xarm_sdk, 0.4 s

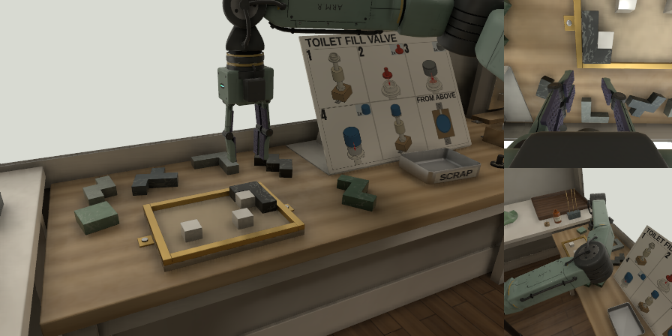R 714 252 86, -1 0 -100, -5 100 0, 45. Base. Camera 94 480 344, 85 -33 -41, -36 -93 0
arm.set_servo_cartesian([713.8, 251.8, 86.5, -179.9, -0.4, -177.2])
arm.set_gripper_position(321)
base.move(0.0, 0.0, 0.0)

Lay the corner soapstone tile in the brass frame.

arm.set_servo_cartesian([796.7, 253.1, 81.5, -179.9, 0.0, -176.9])
